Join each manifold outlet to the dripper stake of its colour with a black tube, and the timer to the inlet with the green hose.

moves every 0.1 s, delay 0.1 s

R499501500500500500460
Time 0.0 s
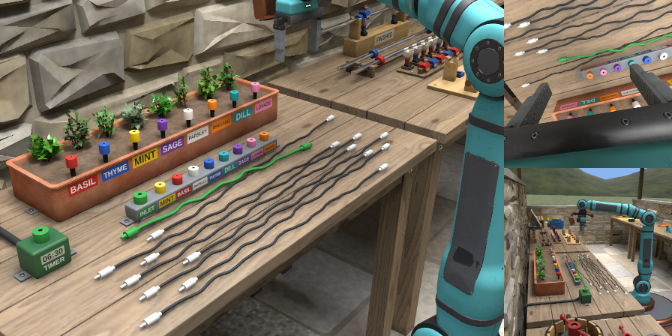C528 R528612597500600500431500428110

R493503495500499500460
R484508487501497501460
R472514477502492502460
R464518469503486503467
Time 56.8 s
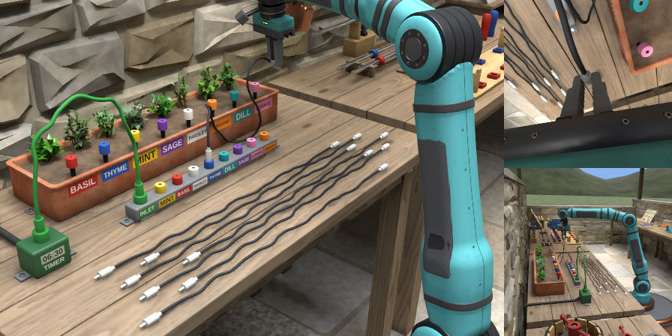C528 R513631636505600505440499580012

R437501458489505514500
R437502457489505515500
R438502457490505515500
R438502457490505515500
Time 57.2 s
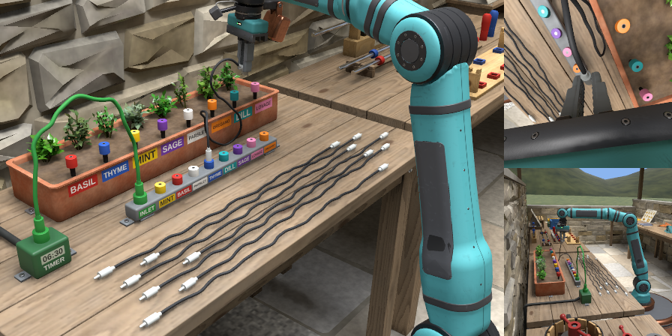C528 R492630621489599493444500583012

R438502458491505515500
R438502458490505515500
R438502458491505515500
R438502458491505515500
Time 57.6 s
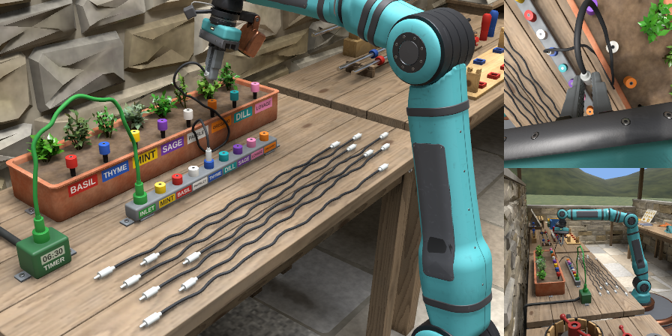C528 R472630606472595483448500586012

R439502458491505515500
R439502458491505515500
R439502458492505516500
R439503458492505516500
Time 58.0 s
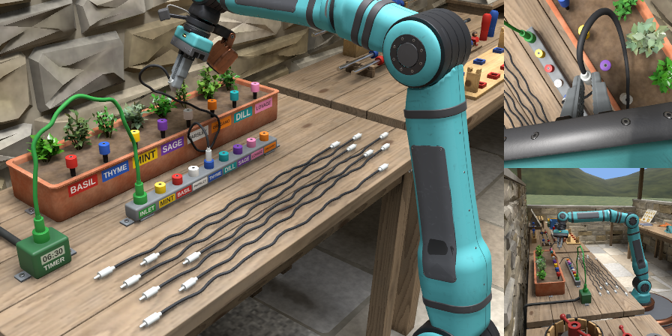C528 R451630592456586476453500588012

R439504458492505516500
R440507459493504514500
R442512461494504512500
R449519466496503509500
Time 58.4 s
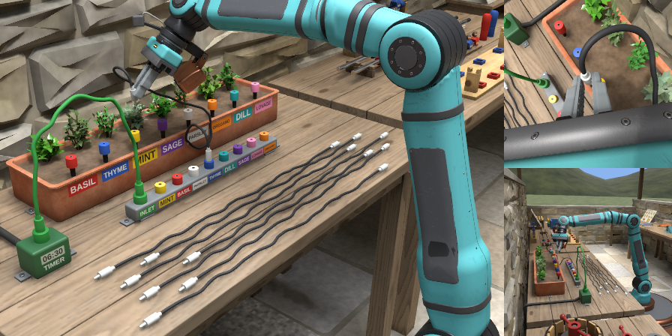C528 R431631577440575472458500591012

R459528473
R474532484499501503500
R487531493
R496521499
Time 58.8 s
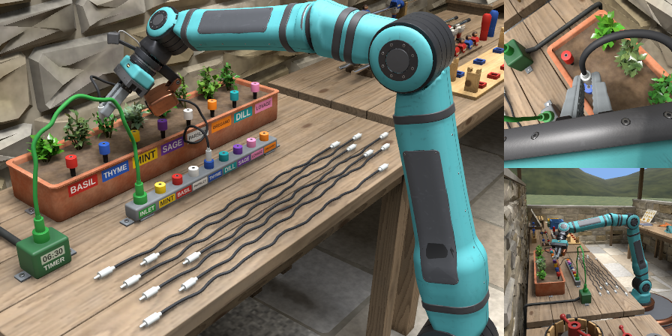C528 R418640568435570471460500591012

hold
hold
hold
hold
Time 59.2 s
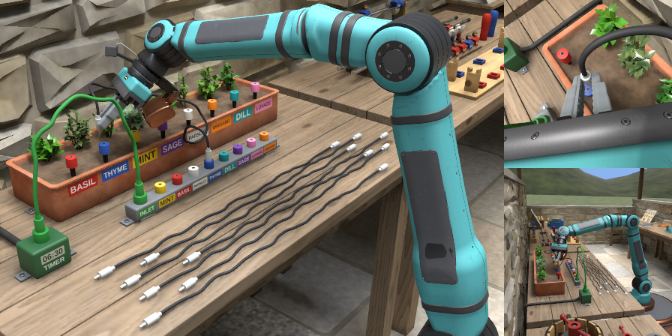C528 R418643568435570472460500592012

hold
hold
R500502502
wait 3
R502505499
R504509497500500499500
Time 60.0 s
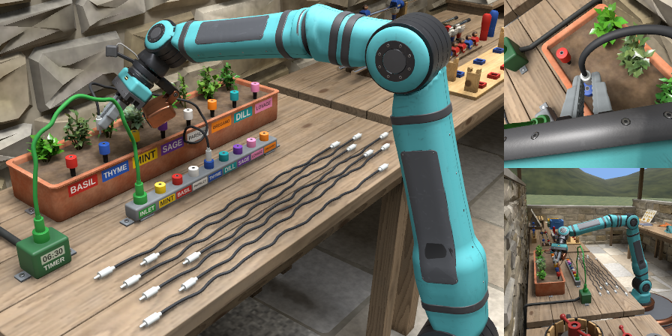C528 R418644568435570472460500592012

R505512496
R503511497
R502510499
R500507500
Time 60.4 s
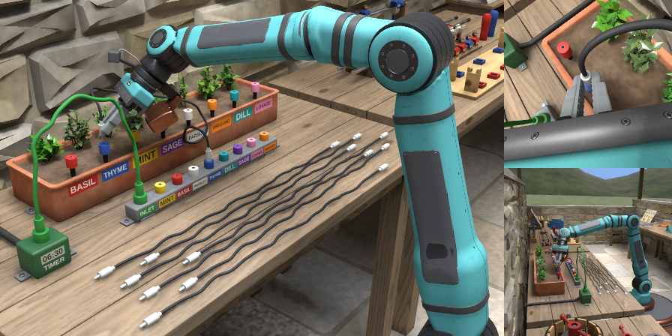C528 R419647567435571472460500592012

R500506501
R500505501
R499507501500500499500
R499509501
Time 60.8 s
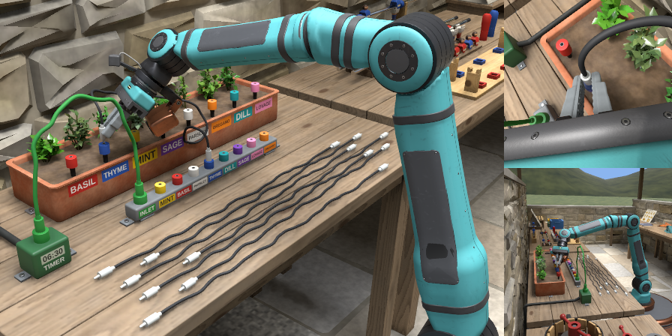C528 R420649567435571472460500592012

R498513500500500498500
R497516500501500497500
R497521500501500496500
R496523500502500496500
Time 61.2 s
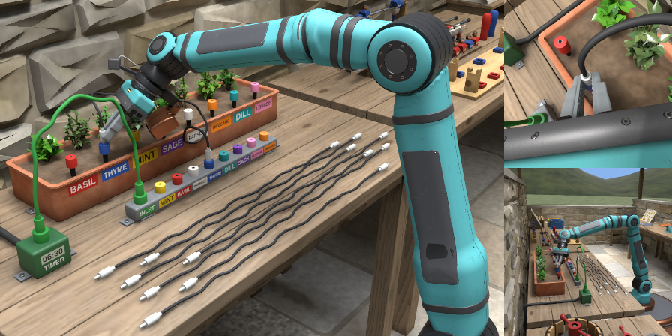C528 R419650567436572472460500592012

R496525500501500495500
R495526500
R495522499501500495500
R496521500501500496500
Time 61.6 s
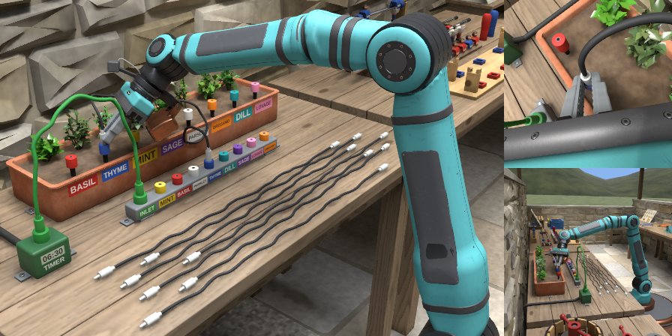C528 R419652567437572472460500592012

R498511500500500498500
R500502501499500501500
R500499501499500501500
R500497501499500501500
R500497501500500501500
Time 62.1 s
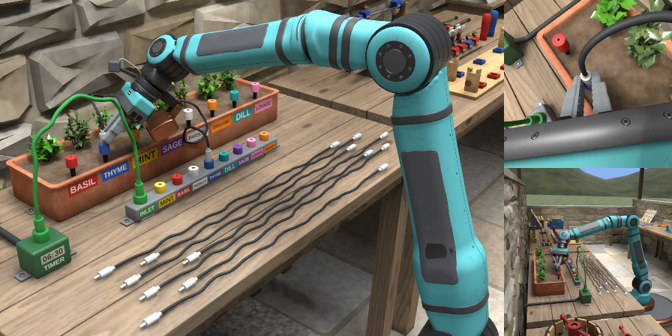C528 R419652567436571471460501591012

hold
hold
R500497501500500501510
hold
hold
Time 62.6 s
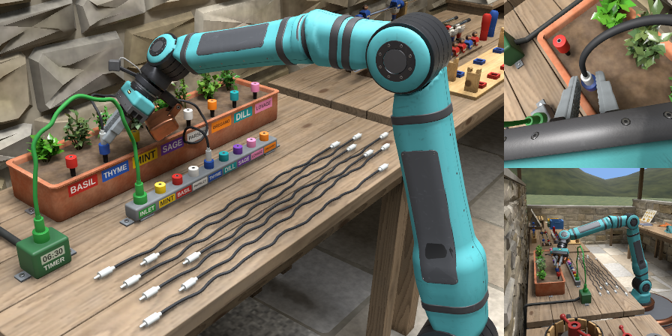C528 R420650567436571471460500591022

hold
R501501502
R509492505
R518482509
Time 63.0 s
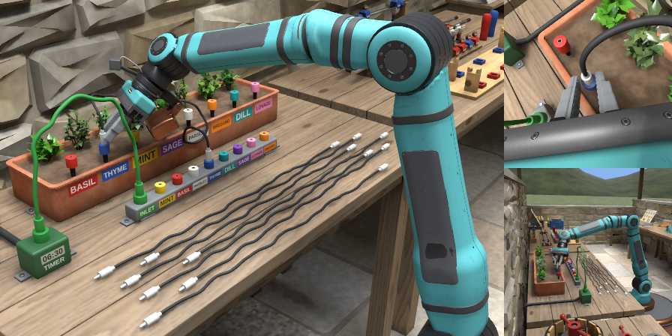C528 R420650567435571471460500591022

R529469514501498501500
R536461517503496502500
R539457518508492504500
R538457516512488505500
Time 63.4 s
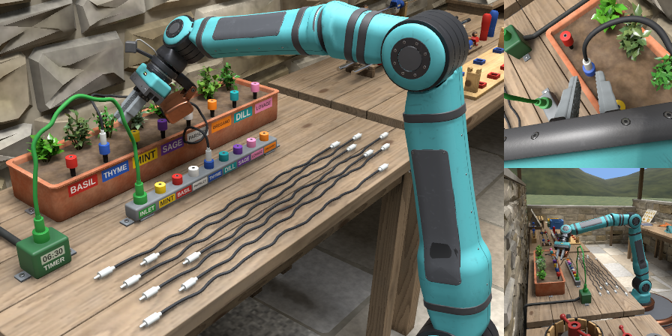C528 R431638572435570471456496590022

R533459514515484506500
R529460511515483506500
R525460509516482507500
R522458506516483507500
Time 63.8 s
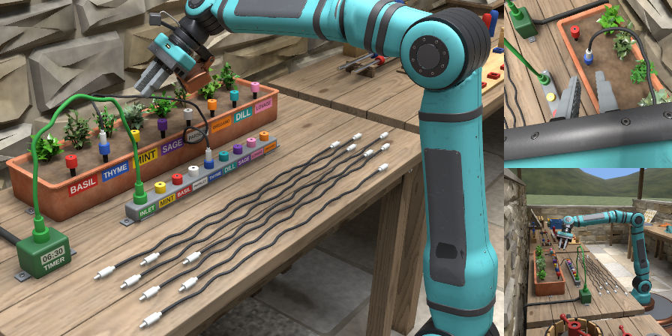C528 R442623576435570471441477577022

R519458503516483507500
R515456499516483507500
R510455495516482507500
R505455491516482507500
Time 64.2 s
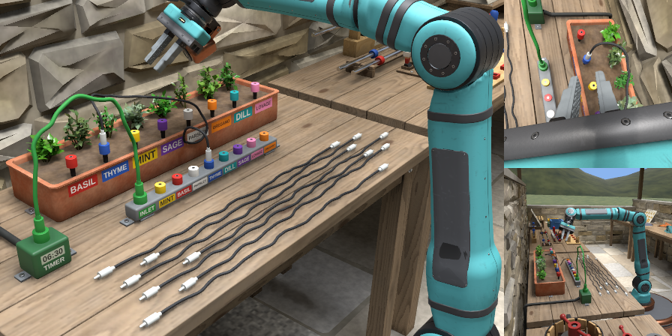C528 R448608576435570472430458558022

R500457486515483507500
R497459481515483507500
R495462474515483507500
R493467469516483507500
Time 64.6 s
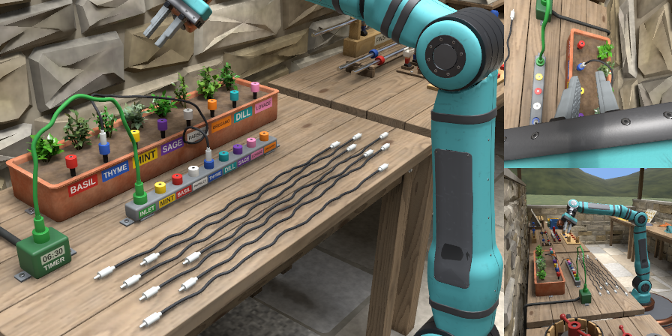C528 R448594570435571471424444533022

R492473463516483507500
R492479459516483507500
R492485456516482507500
R491490455515482507500
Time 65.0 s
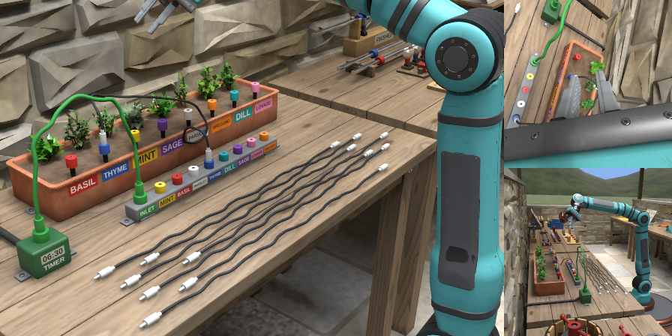C528 R446585556435571472425434506022

R491494454515482507500
R491497454515482507500
R491500454514481507500
R491501454513481506500
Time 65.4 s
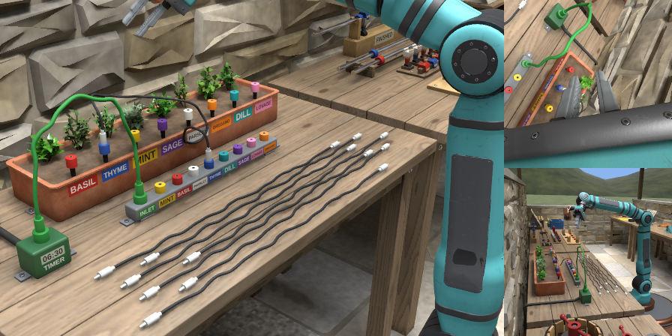C528 R443584540436571471433430478022

R491501454513481506500
R491502454513480506500
R491504455513480506500
R491507455512480507500
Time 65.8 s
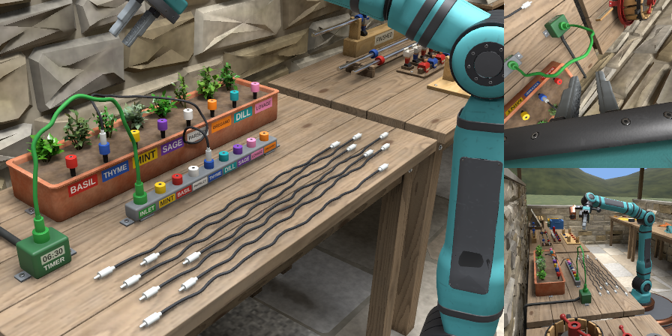C528 R440584524438571467446431452022

R491511456512480507500
R492515457512480507500
R492522461512480507500
R493527464512480507500
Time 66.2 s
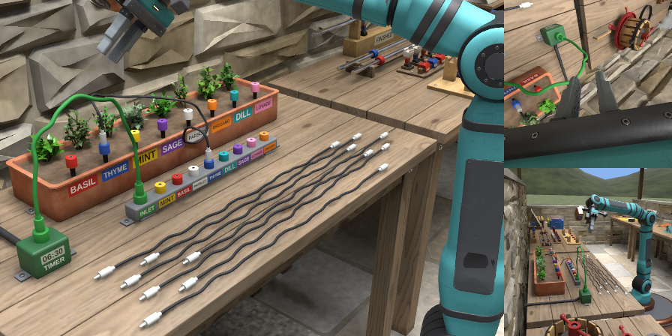C528 R437588509440572464465436432022

R494533469511480508500
R495538473511480508500
R496542478511480508500
R496544482511480508500
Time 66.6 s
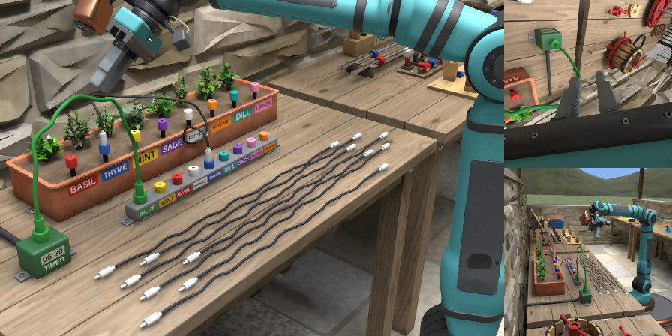C528 R435600499443571460489444418022

R497546487511480508500
R497547490511480509500
R498547492511479509500
R498547492511480509500
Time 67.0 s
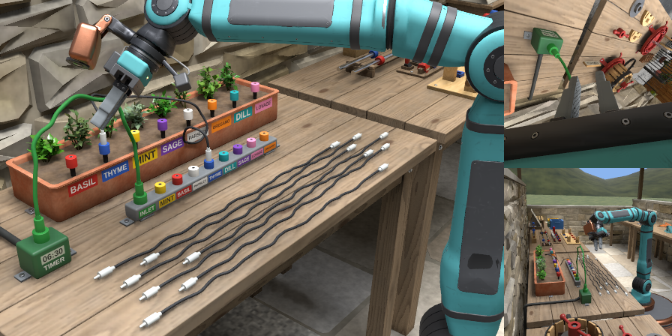C528 R434616494445571456515456411022

R498547492510480509500
R498548492510480509500
R498548493510480510500
R498548494510480510500
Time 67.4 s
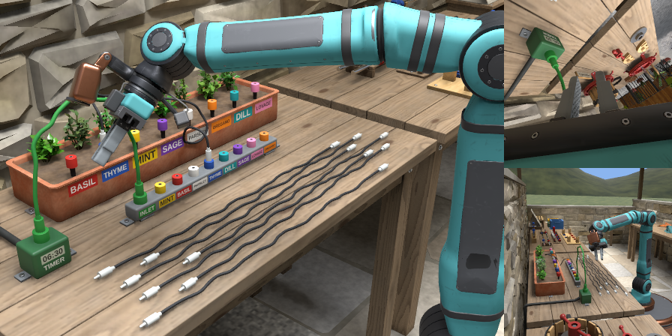C528 R434632491448571452540470413022

R498547494510480510500
R499548494510480510500
R499550494510480510500
R499552495510481511500
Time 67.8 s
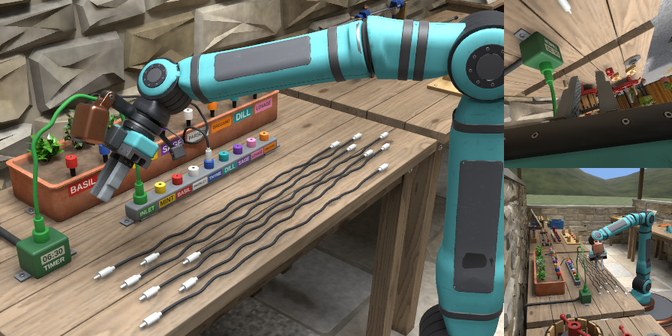C528 R433648489451571449562487423022

R499554496508484509500
R499555497506488507500
R499548498504493504500
R499538500
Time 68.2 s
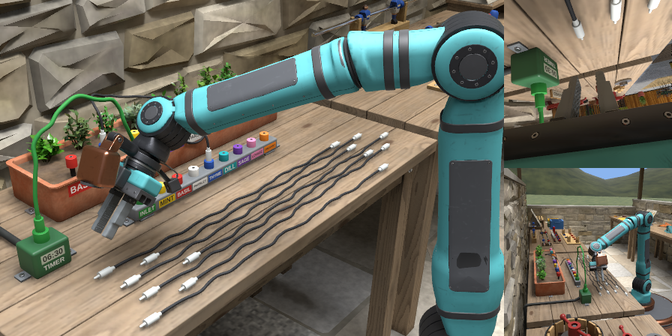C528 R433666487453571447574499433022

R500523501
hold
hold
hold
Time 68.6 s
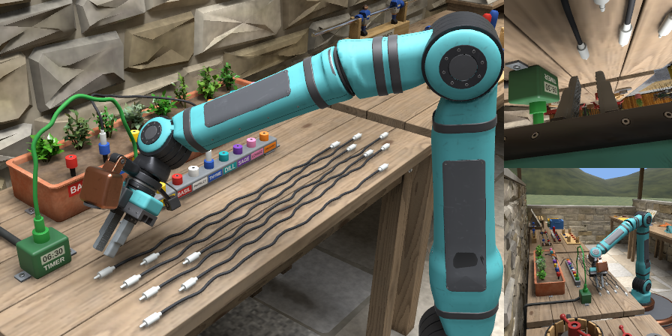C528 R433672487453571447575500434022

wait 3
R500500501
hold
hold
R500508501
R500516501499500500500
R500522501
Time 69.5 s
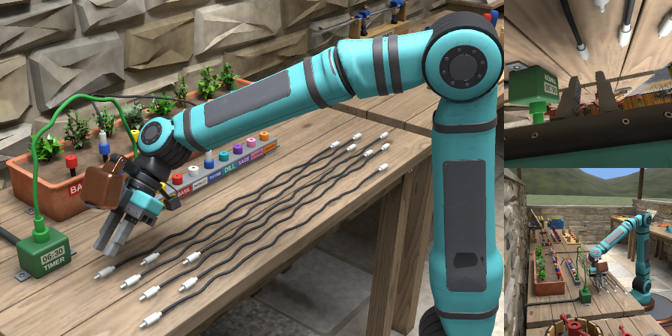C528 R433674487453571447575500434022

R500522501
R500520501
R500518501
R500514501
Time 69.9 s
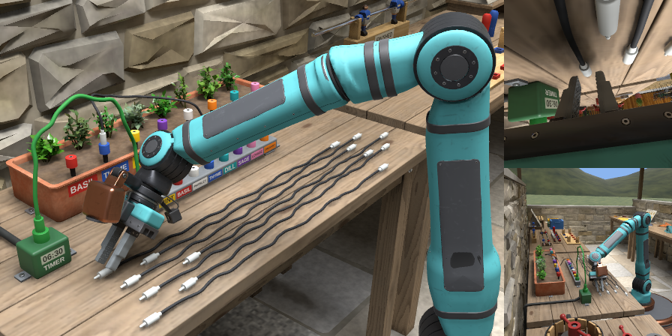C528 R433681487453570447575500434022

R500509501
hold
hold
hold
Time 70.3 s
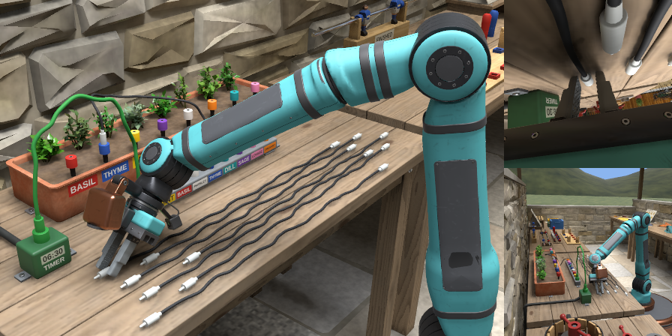C528 R433683487453570447575500434022

R500500501500500500493
hold
hold
hold
R500501501500500500485
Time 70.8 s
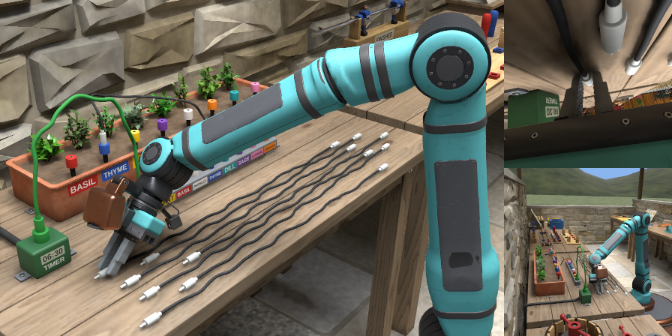C528 R433683487453571447575500434015

hold
hold
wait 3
R500489501
R500477501501500500500
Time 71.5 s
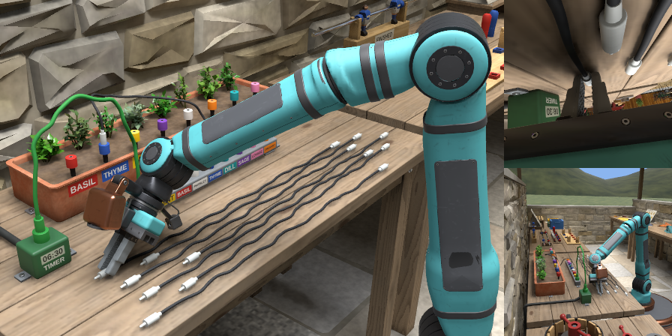C528 R433683487453571447575500434012

R500460501505499502500
R500450501510497504500
R500443501515495506500
R500441501519494506500
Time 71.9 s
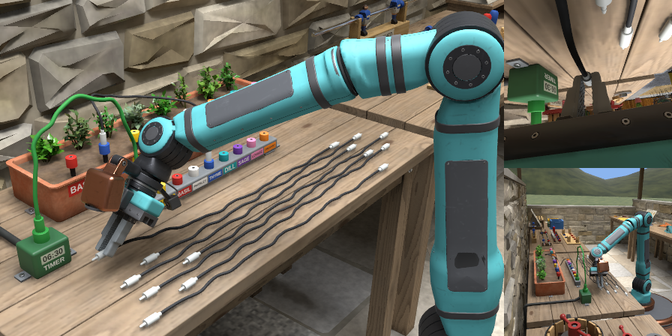C528 R433667487452574453576509436012

R499441501521493506500
R499441501522493506500
R500441502523492505500
R501441504523492504500
